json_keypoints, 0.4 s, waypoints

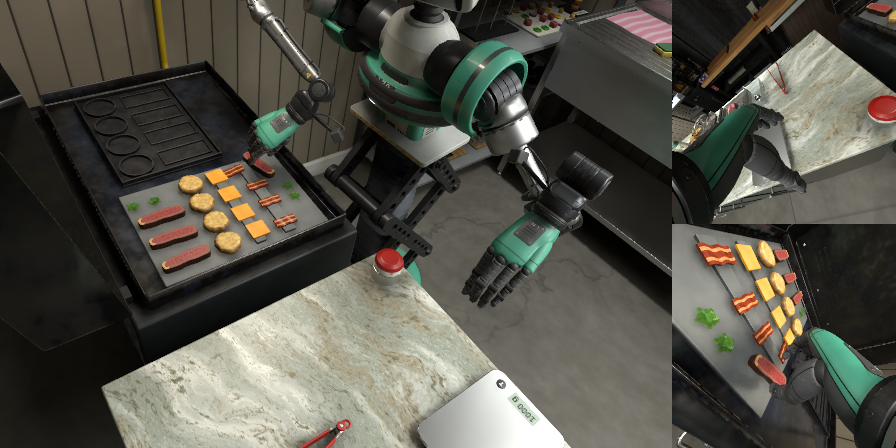R 379 -109 52, 8 -41 -91, 99 11 4, 28, tips 15 17 125, 15 76 126, 7 44 74, -10 41 66, -21 39 60. L 322 495 194, 0 0 -100, -100 0 0, 96, tips 15 12 123, 21 -106 124, 4 -106 125, -13 -107 122, -28 -104 102. Base. Camera 943 668 848, -52 -46 -72, -76 64 14
{"right": {"points": [369.0, -59.9, 161.4, 355.2, -111.6, 51.4, 402.5, -106.5, 53.4], "thumb": [14.9, 17.3, 124.5], "index": [14.9, 76.2, 125.5], "middle": [6.6, 43.9, 74.5], "ring": [-9.6, 40.6, 65.7], "little": [-21.5, 39.3, 59.6]}, "left": {"points": [321.8, 495.1, 313.6, 263.8, 495.1, 193.6, 379.8, 495.1, 193.6], "thumb": [15.0, 12.0, 123.1], "index": [21.1, -105.6, 124.2], "middle": [3.9, -106.2, 125.3], "ring": [-12.6, -106.9, 121.5], "little": [-28.2, -104.4, 102.2]}, "base": [0.0, 0.0, 0.000]}

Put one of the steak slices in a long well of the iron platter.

{"right": {"points": [369.0, -58.5, 137.6, 354.8, -110.2, 27.6, 402.0, -105.5, 29.6], "thumb": [15.0, 17.3, 124.6], "middle": [6.6, 43.8, 74.6], "little": [-21.3, 39.3, 59.7]}, "left": {"points": [321.8, 495.3, 313.6, 263.8, 495.3, 193.6, 379.8, 495.2, 193.6]}}
